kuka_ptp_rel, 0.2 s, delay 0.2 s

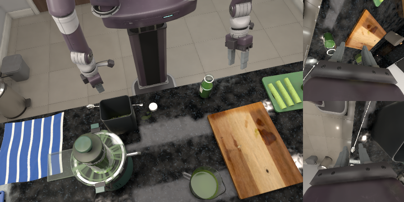R joints 21 35 18 121 3 7 49, 346 -294 159, 0 1 -100, 95 30 0, 32. L joints 26 26 16 131 -30 -23 -60, 416 309 225, 49 1 -87, 79 41 45, 52. Torso joints 935. Camera 910 -104 1006, -46 3 -89, 19 98 -7

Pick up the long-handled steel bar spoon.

R: PTP_REL {A1 2.80, A2 4.96, A3 0.30, A4 -4.45, A5 4.14, A6 -0.60, A7 0.93}
R: GRIP(29.2)
L: PTP_REL {A1 1.14, A2 2.55, A3 0.28, A4 1.01, A5 -9.38, A6 -6.38, A7 5.12}
L: GRIP(45.7)
